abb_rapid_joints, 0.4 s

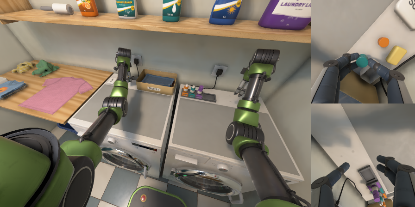R joints 7 58 75 -10 -95 -169, 758 -324 139, 0 0 -100, -92 38 0, 64, tips 0 -41 145, 12 40 146, -12 39 146. L joints 15 60 56 -15 -80 -159, 782 434 58, -1 -1 -100, 79 62 -2, 17, tips 0 17 144, 12 -17 146, -12 -16 146. Torso joints 427. Base. Camera 113 22 583, 66 19 -73, 27 -96 0
T_ROB_R: MoveAbsJ [7.1,58.4,75.5,-10.0,-94.6,-169.0], vmax, fine, tool0;
T_ROB_R: g_MoveTo 63.6;
T_ROB_R: Set_thumb [0.0,-41.2,145.2];
T_ROB_R: Set_index [11.5,39.7,146.4];
T_ROB_R: Set_middle [-11.5,39.2,146.1];
T_ROB_L: MoveAbsJ [14.9,60.2,56.5,-14.6,-80.0,-158.8], vmax, fine, tool0;
T_ROB_L: g_MoveTo 16.6;
T_ROB_L: Set_thumb [0.0,17.3,143.8];
T_ROB_L: Set_index [11.5,-17.0,145.9];
T_ROB_L: Set_middle [-11.5,-15.8,146.0];
Set_torso [427.1];
Set_base [0.0,0.0,0.0];

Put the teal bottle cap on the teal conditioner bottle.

T_ROB_R: g_MoveTo 64.2;
T_ROB_R: Set_thumb [0.0,-41.5,145.2];
T_ROB_R: Set_index [11.5,39.5,146.5];
T_ROB_R: Set_middle [-11.5,39.6,146.1];
T_ROB_L: MoveAbsJ [14.1,62.7,59.0,-13.8,-84.0,-161.4], vmax, fine, tool0;
T_ROB_L: g_MoveTo 1.7;
T_ROB_L: Set_thumb [0.0,0.3,136.5];
T_ROB_L: Set_index [11.5,-1.9,140.0];
T_ROB_L: Set_middle [-11.5,-0.8,139.9];
Set_base [0.0,0.1,0.0];
